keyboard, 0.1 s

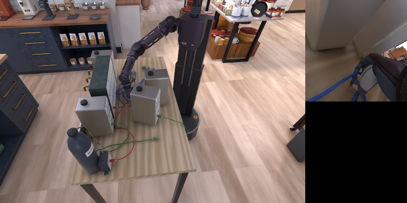R -163 947 939, -1 100 0, 52 0 -85, 0, tips 15 30 90, 17 38 90, 5 37 54, -8 34 49, -18 34 43. Base. Camera 1830, 0 71 70, 100 0 0

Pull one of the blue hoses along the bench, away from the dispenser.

> r4
